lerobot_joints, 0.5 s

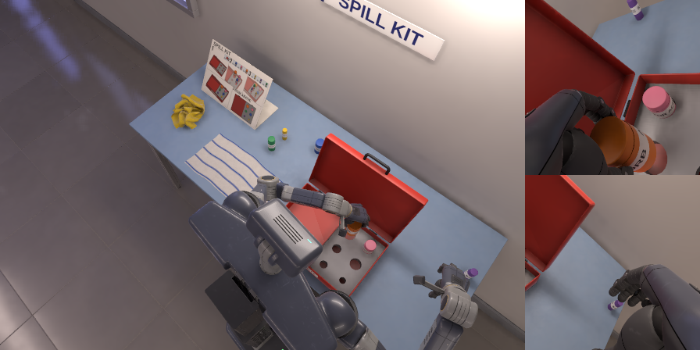R joints 82 87 -44 104 93 -98 7, 405 -357 1231, 0 0 -100, 97 26 0, 70, tips 15 4 124, 21 89 126, 4 89 125, -12 90 122, -28 92 108. L joints 22 47 -71 104 32 -79 26, 455 -27 975, 1 0 -100, -79 62 -1, 48, tips 15 -14 124, 24 -77 125, 6 -75 125, -10 -43 56, -22 -42 51. Torso joints 640. Base. Camera -109 -190 2393, 27 37 -89, 76 -65 -4
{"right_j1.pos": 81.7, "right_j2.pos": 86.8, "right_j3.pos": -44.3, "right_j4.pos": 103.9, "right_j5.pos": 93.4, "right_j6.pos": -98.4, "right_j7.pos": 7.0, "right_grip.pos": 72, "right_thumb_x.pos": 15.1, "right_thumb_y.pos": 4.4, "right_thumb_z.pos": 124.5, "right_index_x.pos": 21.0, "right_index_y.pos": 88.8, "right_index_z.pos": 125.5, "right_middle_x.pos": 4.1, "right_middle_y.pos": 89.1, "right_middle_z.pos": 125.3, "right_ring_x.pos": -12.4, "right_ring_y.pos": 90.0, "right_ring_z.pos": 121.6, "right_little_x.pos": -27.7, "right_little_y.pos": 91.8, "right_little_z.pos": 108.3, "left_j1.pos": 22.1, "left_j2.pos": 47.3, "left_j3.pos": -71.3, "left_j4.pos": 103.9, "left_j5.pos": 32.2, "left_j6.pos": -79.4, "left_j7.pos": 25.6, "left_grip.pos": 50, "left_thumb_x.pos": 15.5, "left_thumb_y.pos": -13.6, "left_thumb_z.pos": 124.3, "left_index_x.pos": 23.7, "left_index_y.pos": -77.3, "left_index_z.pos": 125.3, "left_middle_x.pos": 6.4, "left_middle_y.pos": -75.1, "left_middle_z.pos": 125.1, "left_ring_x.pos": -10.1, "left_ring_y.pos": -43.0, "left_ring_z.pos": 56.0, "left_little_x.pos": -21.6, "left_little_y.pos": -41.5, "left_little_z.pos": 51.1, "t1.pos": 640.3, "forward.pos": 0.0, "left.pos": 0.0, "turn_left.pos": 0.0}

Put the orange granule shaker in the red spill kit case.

{"right_j1.pos": 81.7, "right_j2.pos": 86.7, "right_j3.pos": -44.3, "right_j4.pos": 103.9, "right_j5.pos": 93.4, "right_j6.pos": -98.4, "right_j7.pos": 7.0, "right_grip.pos": 72, "right_thumb_x.pos": 15.2, "right_thumb_y.pos": 4.7, "right_thumb_z.pos": 124.5, "right_index_x.pos": 21.0, "right_index_y.pos": 89.0, "right_index_z.pos": 125.5, "right_middle_x.pos": 4.1, "right_middle_y.pos": 88.9, "right_middle_z.pos": 125.3, "right_ring_x.pos": -12.5, "right_ring_y.pos": 89.8, "right_ring_z.pos": 121.7, "right_little_x.pos": -27.6, "right_little_y.pos": 91.9, "right_little_z.pos": 108.6, "left_j1.pos": 23.5, "left_j2.pos": 44.8, "left_j3.pos": -73.0, "left_j4.pos": 102.6, "left_j5.pos": 30.4, "left_j6.pos": -76.7, "left_j7.pos": 24.2, "left_grip.pos": 35, "left_thumb_x.pos": 17.0, "left_thumb_y.pos": -43.5, "left_thumb_z.pos": 118.1, "left_index_x.pos": 21.9, "left_index_y.pos": -61.7, "left_index_z.pos": 122.2, "left_middle_x.pos": 6.2, "left_middle_y.pos": -60.6, "left_middle_z.pos": 120.9, "left_ring_x.pos": -10.2, "left_ring_y.pos": -43.3, "left_ring_z.pos": 55.8, "left_little_x.pos": -21.1, "left_little_y.pos": -41.0, "left_little_z.pos": 51.8, "t1.pos": 640.3, "forward.pos": -0.1, "left.pos": -0.1, "turn_left.pos": 0.0}
